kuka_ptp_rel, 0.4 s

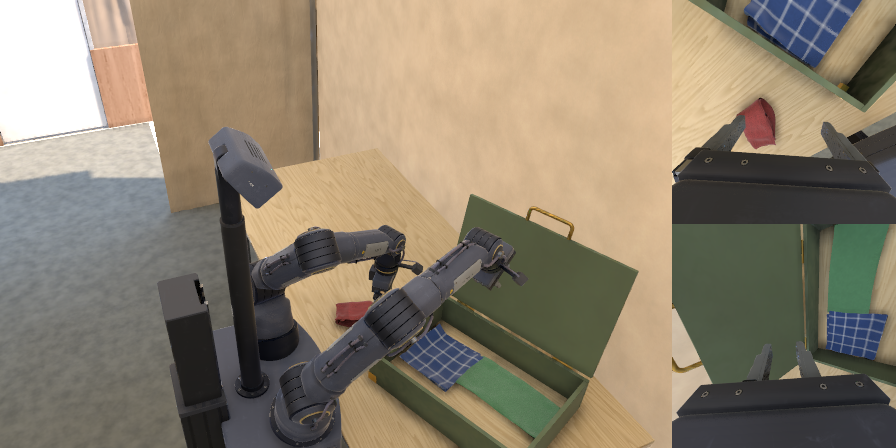R joints 3 25 28 78 -29 51 -87, 606 -110 389, 54 28 -79, -73 -31 -61, 34. L joints -72 64 -84 111 -134 -65 112, 398 123 172, -2 4 -100, -65 -76 -1, 110. Torso joints 517. Base. Camera -186 -1040 1387, 28 76 -59, 94 -35 0

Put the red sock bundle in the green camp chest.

R: PTP_REL {A1 -1.81, A2 0.61, A3 0.91, A4 -7.55, A5 -1.92, A6 -8.38, A7 -0.42}
L: PTP_REL {A1 3.92, A2 -2.81, A3 -3.07, A4 4.89, A5 0.78, A6 3.09, A7 0.35}
